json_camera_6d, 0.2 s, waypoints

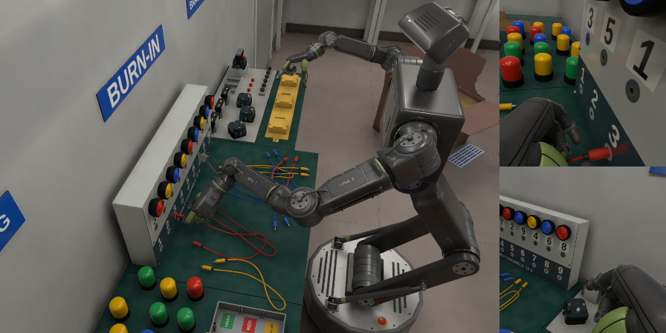R 166 -342 1564, -26 95 18, -95 -22 -22, 72, tips 15 -12 123, 16 105 124, 6 44 75, -10 40 66, -21 39 60. L -210 159 1278, -68 47 57, 17 -65 74, 11, tips 18 -28 106, 18 -66 108, 6 -43 74, -10 -40 67, -22 -39 59. Base. Camera 1030, 1 -74 -67
{"right": {"position": [0.166, -0.342, 1.564], "rotation": [0.173, 0.231, -0.957, -0.950, -0.216, -0.224], "gripper": 0.072, "thumb": [0.015, -0.012, 0.123], "index": [0.016, 0.105, 0.124], "middle": [0.006, 0.044, 0.075], "ring": [-0.010, 0.040, 0.066], "little": [-0.021, 0.039, 0.060]}, "left": {"position": [-0.210, 0.159, 1.278], "rotation": [-0.716, -0.599, -0.359, 0.170, -0.648, 0.742], "gripper": 0.011, "thumb": [0.018, -0.028, 0.106], "index": [0.018, -0.066, 0.108], "middle": [0.006, -0.043, 0.074], "ring": [-0.010, -0.040, 0.067], "little": [-0.022, -0.039, 0.059]}, "base": [0.000, 0.000, 0.000]}

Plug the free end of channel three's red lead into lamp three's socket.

{"right": {"position": [0.167, -0.342, 1.564], "rotation": [0.173, 0.232, -0.957, -0.950, -0.216, -0.224], "gripper": 0.072, "thumb": [0.015, -0.012, 0.123], "index": [0.016, 0.106, 0.124], "middle": [0.006, 0.044, 0.075], "ring": [-0.010, 0.040, 0.066], "little": [-0.021, 0.039, 0.060]}, "left": {"position": [-0.180, 0.147, 1.259], "rotation": [-0.740, -0.594, -0.316, 0.205, -0.646, 0.735], "gripper": 0.010, "thumb": [0.018, -0.029, 0.107], "index": [0.018, -0.064, 0.108], "middle": [0.006, -0.043, 0.074], "ring": [-0.010, -0.041, 0.067], "little": [-0.021, -0.039, 0.059]}, "base": [0.000, 0.000, 0.001]}
